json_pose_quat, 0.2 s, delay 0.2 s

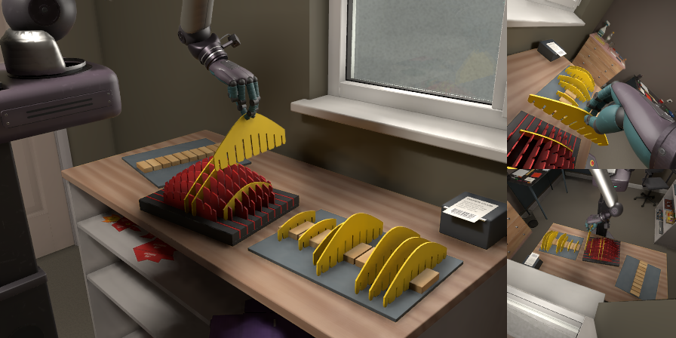R 511 6 287, 2 -18 -98, 11 -98 18, 0, tips 15 40 124, 23 54 125, 6 53 125, -10 43 56, -22 41 51. Base. Camera -290 -931 632, 61 70 -37, 74 -67 -4
{"arm": {"position": [0.511, 0.006, 0.287], "rotation": [0.088, 0.994, 0.057, 0.005], "gripper": 0.000, "thumb": [0.015, 0.040, 0.124], "index": [0.023, 0.054, 0.125], "middle": [0.006, 0.053, 0.125], "ring": [-0.010, 0.043, 0.056], "little": [-0.022, 0.041, 0.051]}, "base": [0.000, 0.000, 0.000]}

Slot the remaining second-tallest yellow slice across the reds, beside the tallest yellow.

{"arm": {"position": [0.497, 0.122, 0.299], "rotation": [0.074, 0.995, 0.071, 0.006], "thumb": [0.016, 0.054, 0.119], "index": [0.022, 0.048, 0.123], "middle": [0.006, 0.047, 0.122], "ring": [-0.010, 0.044, 0.055], "little": [-0.021, 0.041, 0.051]}}
